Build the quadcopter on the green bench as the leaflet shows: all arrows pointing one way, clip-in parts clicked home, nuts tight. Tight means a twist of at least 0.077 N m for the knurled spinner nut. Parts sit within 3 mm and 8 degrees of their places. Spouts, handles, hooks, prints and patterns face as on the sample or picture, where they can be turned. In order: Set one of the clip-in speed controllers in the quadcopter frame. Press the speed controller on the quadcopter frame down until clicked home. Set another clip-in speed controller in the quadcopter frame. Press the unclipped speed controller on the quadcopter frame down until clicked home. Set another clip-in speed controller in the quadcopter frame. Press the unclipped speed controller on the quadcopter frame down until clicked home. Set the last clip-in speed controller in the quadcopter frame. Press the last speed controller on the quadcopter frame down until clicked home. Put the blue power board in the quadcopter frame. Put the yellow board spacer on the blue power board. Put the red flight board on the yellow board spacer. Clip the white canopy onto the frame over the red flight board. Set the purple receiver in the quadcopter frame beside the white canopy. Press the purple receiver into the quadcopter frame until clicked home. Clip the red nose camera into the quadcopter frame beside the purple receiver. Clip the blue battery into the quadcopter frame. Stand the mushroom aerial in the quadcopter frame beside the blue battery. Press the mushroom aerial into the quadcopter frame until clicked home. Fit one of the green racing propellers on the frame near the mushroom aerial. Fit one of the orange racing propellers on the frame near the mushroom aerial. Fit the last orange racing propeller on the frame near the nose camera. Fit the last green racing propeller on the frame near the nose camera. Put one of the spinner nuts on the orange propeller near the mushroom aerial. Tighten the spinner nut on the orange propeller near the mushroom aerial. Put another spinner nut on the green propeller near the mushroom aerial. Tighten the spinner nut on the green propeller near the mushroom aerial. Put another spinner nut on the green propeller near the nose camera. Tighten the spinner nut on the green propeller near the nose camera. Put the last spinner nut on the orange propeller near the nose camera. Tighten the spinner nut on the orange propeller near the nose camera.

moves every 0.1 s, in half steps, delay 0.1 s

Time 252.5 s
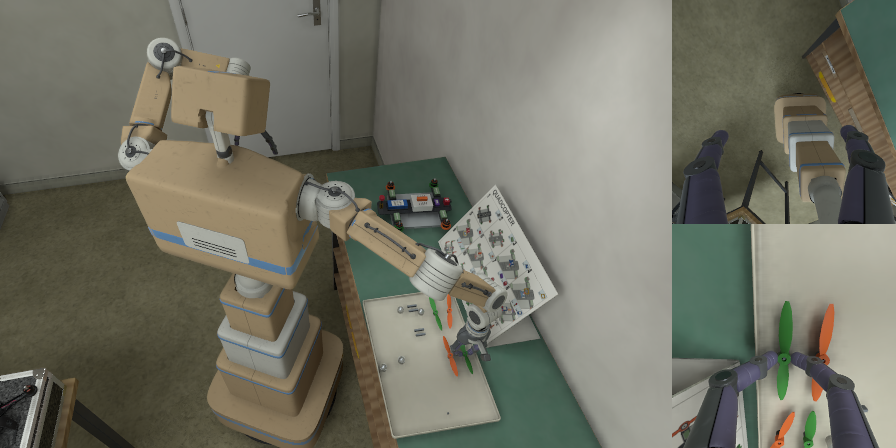C549 R599816397500600500401500484013t500485646i500515647e559708392 L433753559500600500594500467126t500575646i500426647e382663546

Rt500505497i500491496
R498494499t500506497i500490495
R497480501t500508497i500490496
R496466502
R487462513500496500500
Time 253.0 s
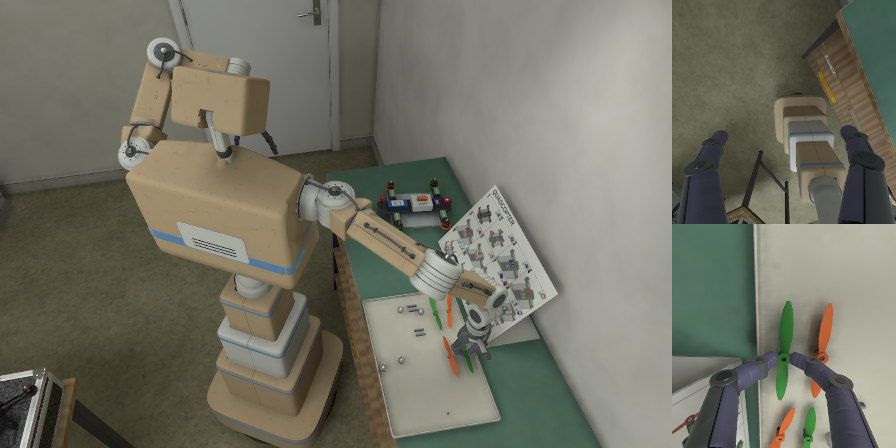C549 R599814398500600500401500484011t500486646i500513646e559707391 L433753559500600500594500467126t500575646i500426647e382663546

R480464530500490500500
R473472554500482500500
R467484576500474500500e505498503
R465490595500466500500
R463490606502462501500
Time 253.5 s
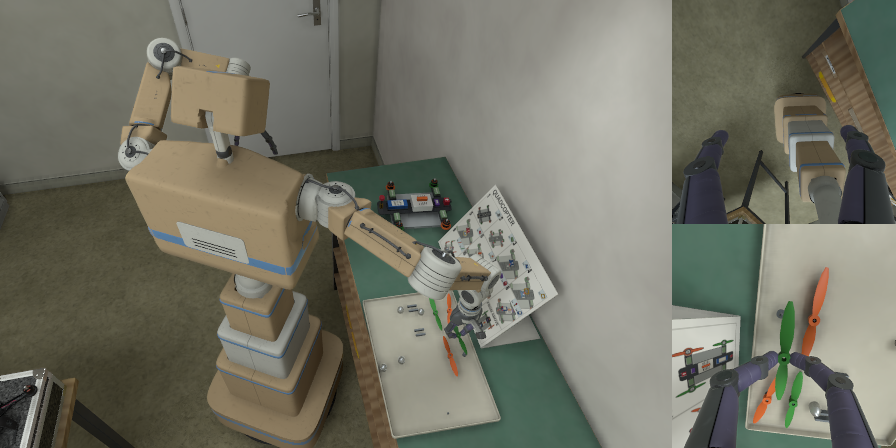C549 R594808411500600500405500469010t500486646i500513646e557702389 L433753559500600500594500467126t500575646i500426647e382663546

R461488609502460501500
R463486610500460500500
R462486608500460500500 L497498498
R463486606502462501500
R463486606502462501500
